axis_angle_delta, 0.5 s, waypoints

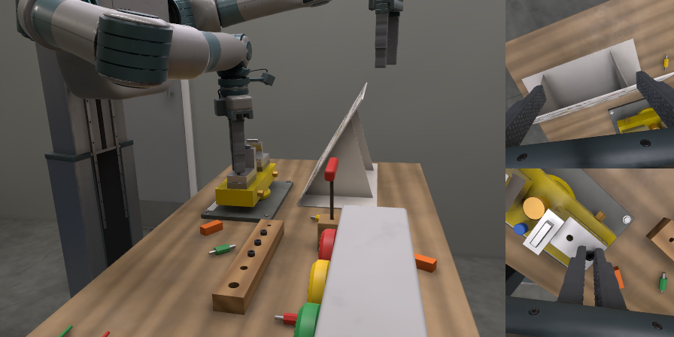R 434 -66 120, 0 0 -100, 69 -73 0, 12. L 706 218 339, 0 0 -100, 0 -100 0, 128. Base. Camera 915 -899 387, -45 85 -27, 89 46 -4

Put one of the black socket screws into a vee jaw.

right position: 0.0 0.0 -0.3; rotation: 0.00 0.00 -1.00 77.3; gripper: 0.0
left position: 0.0 0.0 0.0; rotation: 0.95 0.32 0.08 0.1
base: 0.0 0.0 0.0
